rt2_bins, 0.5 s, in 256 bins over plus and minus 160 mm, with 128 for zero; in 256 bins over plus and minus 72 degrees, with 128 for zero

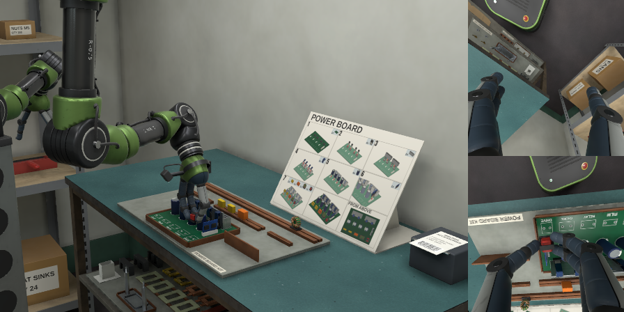R 339 -243 86, 0 0 -100, 25 97 0, 15, tips 0 -17 145, 12 15 147, -12 16 146. L 323 412 175, 0 0 -100, -35 94 0, 126, tips 0 75 145, 12 -74 147, -12 -74 147. Base. Camera -685 -1256 654, 73 63 -28, 65 -76 0

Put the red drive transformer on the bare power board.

0 127 128 112 128 128 128 254 128 128 128 128 127 128 128 128 128 128 128 128 128 128 128 0 128 128 128 128 128 128 128 128 128 128 128 128
